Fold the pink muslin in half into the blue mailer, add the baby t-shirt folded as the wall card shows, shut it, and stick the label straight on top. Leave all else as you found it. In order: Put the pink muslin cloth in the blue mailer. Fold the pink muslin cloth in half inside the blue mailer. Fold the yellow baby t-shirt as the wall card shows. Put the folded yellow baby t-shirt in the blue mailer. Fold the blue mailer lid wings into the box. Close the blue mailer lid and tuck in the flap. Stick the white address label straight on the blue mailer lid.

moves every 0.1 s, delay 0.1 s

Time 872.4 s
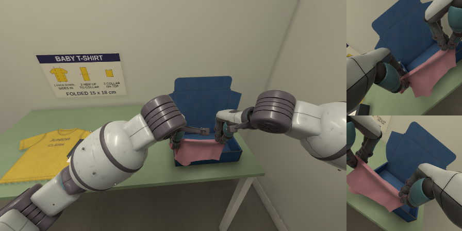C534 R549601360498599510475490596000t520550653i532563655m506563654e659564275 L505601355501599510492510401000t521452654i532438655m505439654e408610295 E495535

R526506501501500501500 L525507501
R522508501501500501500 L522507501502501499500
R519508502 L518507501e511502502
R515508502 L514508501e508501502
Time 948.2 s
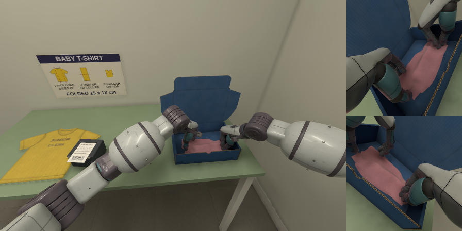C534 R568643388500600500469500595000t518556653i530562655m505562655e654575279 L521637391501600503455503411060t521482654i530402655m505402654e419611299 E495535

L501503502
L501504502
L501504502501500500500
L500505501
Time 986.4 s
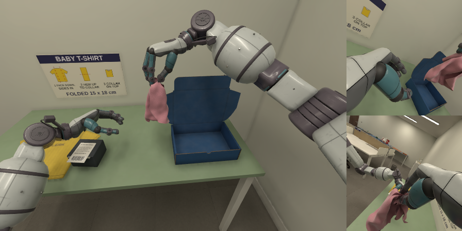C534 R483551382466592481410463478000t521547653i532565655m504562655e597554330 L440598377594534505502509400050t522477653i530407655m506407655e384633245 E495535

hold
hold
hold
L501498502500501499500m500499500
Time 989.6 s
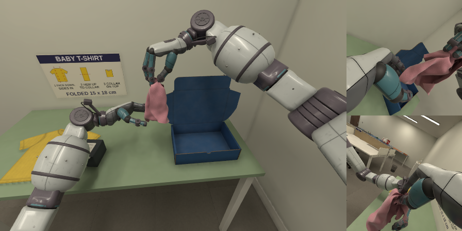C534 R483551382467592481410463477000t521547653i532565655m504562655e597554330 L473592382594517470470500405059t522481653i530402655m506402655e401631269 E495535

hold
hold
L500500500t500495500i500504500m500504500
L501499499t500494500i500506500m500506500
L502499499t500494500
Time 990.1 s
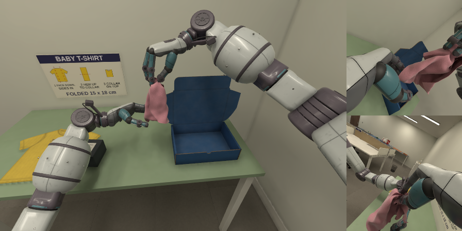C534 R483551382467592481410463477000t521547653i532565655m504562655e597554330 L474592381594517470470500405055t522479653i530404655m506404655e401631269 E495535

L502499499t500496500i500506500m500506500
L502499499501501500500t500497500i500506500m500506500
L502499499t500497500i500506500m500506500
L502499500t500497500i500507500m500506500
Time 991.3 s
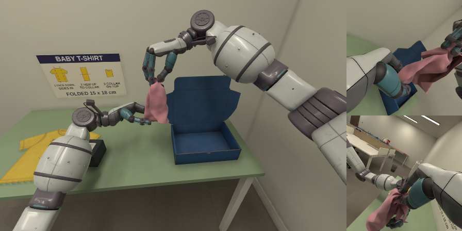C534 R483551382467592481410463477000t521547653i532565655m504562655e597554330 L475591381594517470469501405018t521465653i529428655m506426655e402631269 E495535

Lt500495500i500508499m500506499
Lt500495500i500507500m500506500
Lt500495500i500505499
Lt500494500m500505500
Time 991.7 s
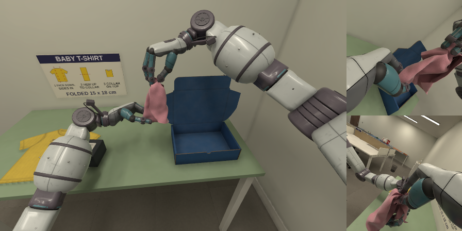C534 R483551382467592481410463477000t521547653i532565655m504562655e597554330 L475591381594517470469501405003t522459653i529437655m506434655e402631269 E495535

Lt500494500m500505500
Lt501492498i500503499m500502499
Lt502480493i500511496m500506497
Lt504469488i499518492m501509495
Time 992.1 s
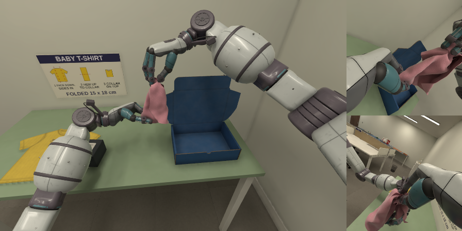C534 R483551382467592481410463477000t521547653i532565655m504562655e597554330 L475591381594517470469501405000t521457654i530440654m506439654e402631269 E495535

Lt504467487i498519491
Lm501507496
hold
hold
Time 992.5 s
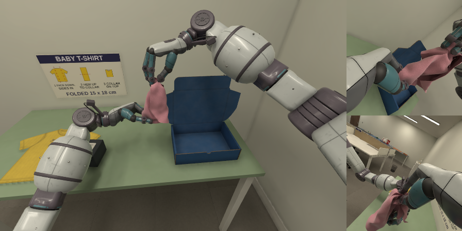C534 R483551382467592481410463477000t521547653i532565655m504561655e597554330 L475591381594517470469501405000t519454653i531441654m506441653e402631269 E495535

hold
hold
hold
hold
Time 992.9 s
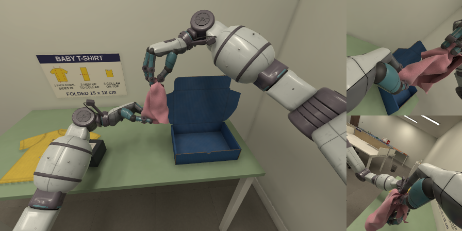C534 R483551382467592481410463477000t521547653i532565655m504561655e597554330 L475591381594517470469501405000t519454653i531441654m506441653e402631269 E495535

hold
hold
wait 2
R503500501500502499500 L498498500501499502500
R507500501499503499500 L496495500502499503500
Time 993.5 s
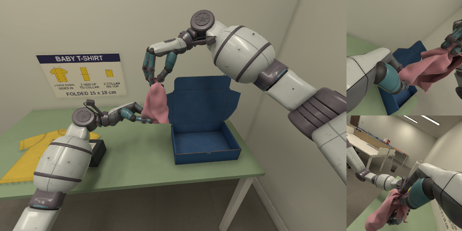C534 R483551382467592481410463478000t521547653i532565655m504561655e597554330 L475591381594518470469501405000t519454653i531441654m506441653e402631269 E495535

R511501501498505498500 L494492499504499505500
R514503501498507497500 L493491499505498506500
R517503502498508497500 L492489499506497507500
R517504501497508497500 L492487499506497508500
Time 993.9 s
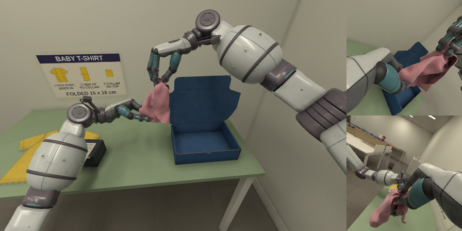C534 R489552382468593481407466487000t521547653i532565655m504561655e603553328 L472588381593528474472504404000t519454653i531441654m506441653e397628269 E495535

R517505502497509497500e520496491 L492486499507497509500
R515506502497509497500 L493487499507497508500
R514506501497508496500 L494487499507497508500
R513507501497508496500 L494488499507497508500
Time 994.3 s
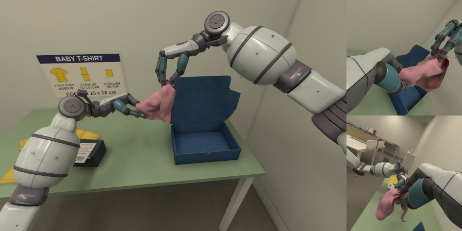C534 R496554383471594481405470500000t521547653i532565655m504561655e611552324 L469583381589541482476511404000t519454653i531441654m506441653e392624270 E495535

R511507501497509497500 L495487498506497508500
R511508501496510498500 L495487498506497508500
R510509501495509498500 L496486498506496509500
R510509502495509498500 L497486498506496509500
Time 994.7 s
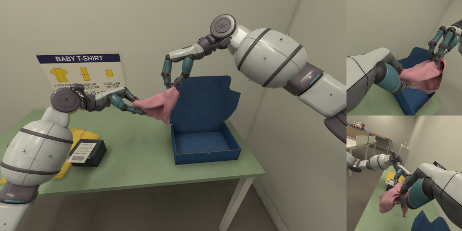C534 R500557384472594479404474515000t521548653i532565655m504562655e616553321 L467578380584553490479516404000t519454653i531441654m506441653e387620270 E495535

R508510501495509499500 L496487499506496508500
R508512501495510499500 L497487499506496508500
R508513501495510499500e513499492 L497486498505495508500
R507513501495509498500 L498486498505495509500
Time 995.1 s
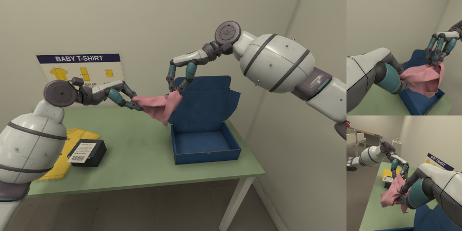C534 R503562384470592476407478530000t521548653i532565655m504562655e622553318 L465573380577563500483522404000t519453653i531441654m506441653e383616271 E495535

R506512501495508498500 L498487498505496508500
R504512501496508499500 L499489499505497507500
R502509501497506499500 L499492500504497505500
R502507500498504499500 L500494500503498504500
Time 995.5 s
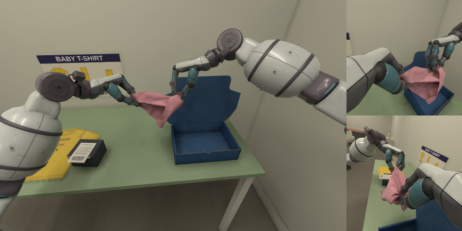C534 R505567384470592474410482541000t521548653i532565655m504562655e625554316 L464569380570570509485526405000t519453653i531441654m506442653e380612272 E495535

R501503500499503500500
hold
R500500500500500500500 L500500500
hold
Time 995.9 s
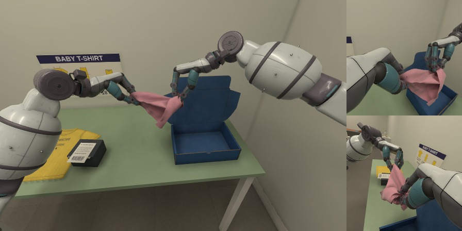C534 R506568384469591474412482543000t521548653i532565655m504562655e625554315 L464568380569572510485527405000t519453653i531441654m506442653e380611273 E495535

hold
Rt504529488i496481491m502490494
Rt502513494i498497497m501504497
Rt502487500i500516501m500526502
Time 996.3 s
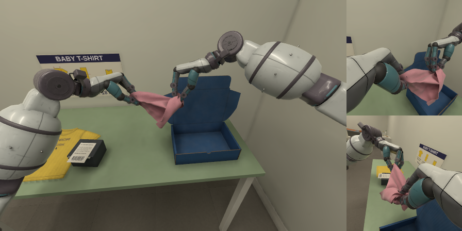C534 R506568384469591474411483543000t519548653i527567655m504563655e625554315 L464568380569572510485527405000t519453653i531441654m506442653e380612273 E495535

Rt502472501i503528500m500535502
Rt501468502i501527500m502527500
Rt500481500i500517499m502513498
Rm501503498
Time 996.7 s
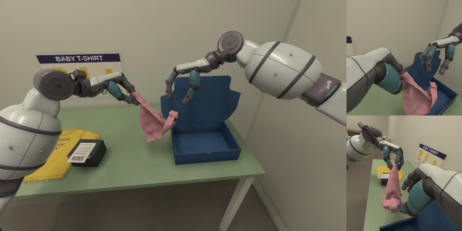C534 R506568384469591474411483543052t521522654i530594655m505595655e625554315 L464568380569572510485527405000t519453653i531441654m506441653e380612273 E495535

Rt500499500i500501500
hold
Rt500501500
hold
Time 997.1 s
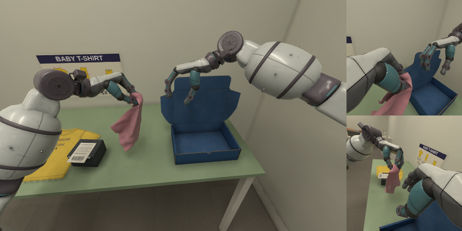C534 R506568384469591474411483543057t522519653i530596655m506596654e625554315 L464568380569572510485527405000t519453653i531441654m506442653e380612273 E495535

hold
hold
hold
hold
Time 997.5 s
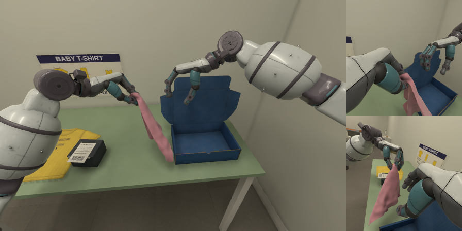C534 R506568384469591474411483543056t522520653i530596655m506596654e625554315 L464568380569572510485527405000t519453653i531441654m506442653e380612273 E495535

hold
hold
hold
hold
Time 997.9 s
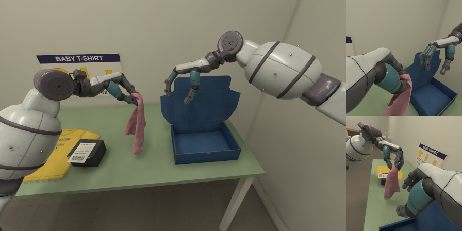C534 R506568384469591474411483543056t522520653i530596655m506596654e625554315 L464568380569572510485527405000t519453653i531441654m506442653e380612273 E495535

hold
hold
hold
hold
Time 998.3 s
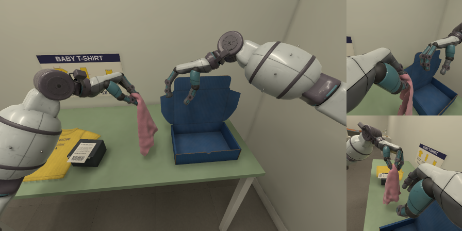C534 R506568384469591474411483543056t522520653i530596655m506596654e625554315 L464568380569572510485527405000t519453653i531441654m506442653e380612273 E495535

R503501500498501501500 L500498499500499501500
R507503500497503501500 L500497499501499502500
R511504500495505502500 L500495499502498503500
R514505500493506503500 L500493499503497504500
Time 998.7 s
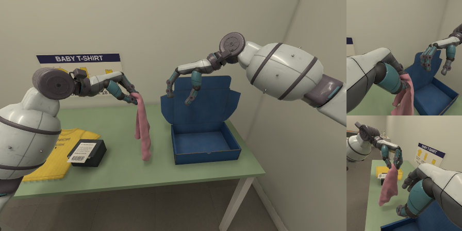C534 R508569384467590471413483547056t522520653i530596655m506596654e627555314 L464567380567573512486528405000t520453653i531441654m506442653e379611273 E495535

R517507500492507503500 L500491499504497505500
R518507500492508503500 L500491499504497506500
R517508500491508504500e515503487 L500491499504496506500
R516508500491508504500 L500491498503496506500
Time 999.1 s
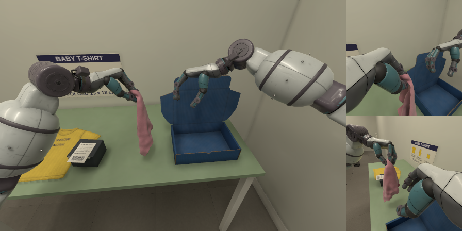C534 R515571384459584464420486558056t522520653i530596655m506596654e633557309 L464563379560577520489533406000t519453653i531441654m506441653e378608275 E495535

R513508499491508504500 L500492498503497506500
R511509499491508504500 L500491499504497506500
R509510499491508504500 L500492499504496506500
R507510500491508504500 L500492499504496506500
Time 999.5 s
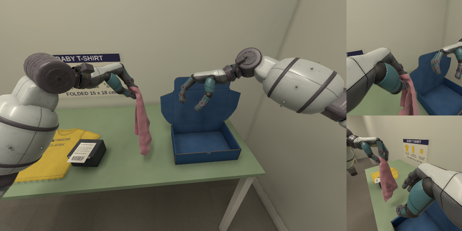C534 R519574383451577460427489567056t522520653i530596655m506596654e637559305 L464560379553581526490536407000t519453653i531441654m506441653e377605276 E495535

R505510499492508506500 L501492499503497505500
R503511498493508507500 L500492499503497505500
R504511498494508507500 L500492499503497505500
R503511497494508508500 L500492499503497504500
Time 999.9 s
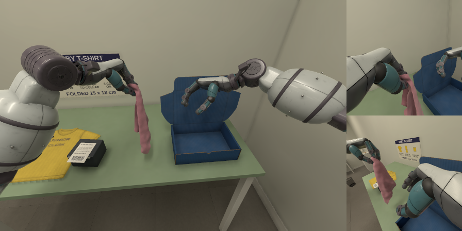C534 R520579383439567458437491577056t522520653i530596655m506596654e642563299 L463557379545583532492540409000t519452653i531441654m506441653e376602279 E495535

R503512498494508508500 L500492499503497504500
R503513498493508508500 L500492499503497505500
R502513498493508508500 L500492500503497505500
R503513498494508508500e509509486 L500493500503497504500
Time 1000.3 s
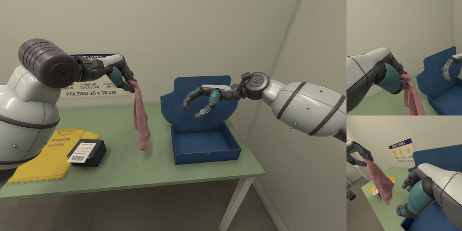C534 R521583382428557459446493584056t522520653i530596655m506596654e645567295 L463554379539584537493543410000t519452653i531441654m506442653e376600280 E495535

R502513498494508508500e508507487 L501493499503498504500
R502514497494508508500 L501492499503497505500
R502515497493508508500 L500492499503497505500
R502514498493508507500 L500494499503497505500
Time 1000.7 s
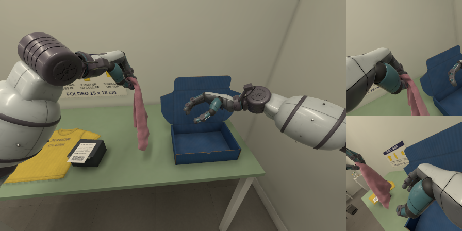C534 R521589381417543464459496591056t522520653i530596655m506596654e649572288 L463551379531585543494547412000t519452653i531441654m506442653e377597283 E495535

R501513498494507507500 L500494499503497504500
R501512498495506506500 L500494499502498503500
R501511498496505505500 L500496500502498503500
R500507499497504504500 L500497500
